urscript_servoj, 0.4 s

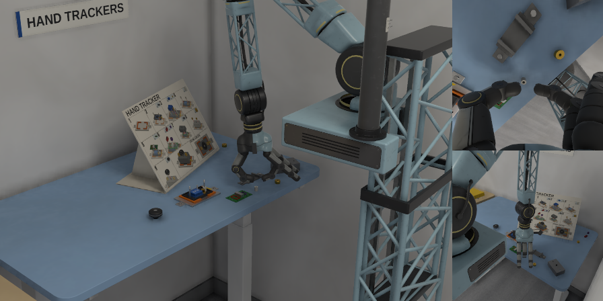R joints -3 50 -3 138 30 -3 114, 430 -13 886, -8 -6 -99, -79 -61 10, 22, tips 0 -24 158, 30 123 159, 0 22 160, -30 125 157. Torso joints 693. Base. Camera -758 1565 1791, 60 -71 -38, -77 -64 0
servoj([-0.0608, 0.8656, -0.0491, 2.4019, 0.5293, -0.0456, 1.9854])
rq_move(217)
set_thumb([0.000, -0.024, 0.158])
set_index([0.030, 0.123, 0.159])
set_middle([0.000, 0.022, 0.160])
set_ring([-0.030, 0.125, 0.157])
set_torso([0.693])
set_base([0.000, 0.000, 0.0000])

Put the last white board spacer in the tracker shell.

servoj([-0.0626, 0.9032, -0.0339, 2.3803, 0.5391, -0.0635, 1.9895])
rq_move(240)
set_thumb([0.000, -0.019, 0.158])
set_index([0.030, 0.124, 0.157])
set_middle([0.000, 0.013, 0.160])
set_ring([-0.030, 0.124, 0.157])
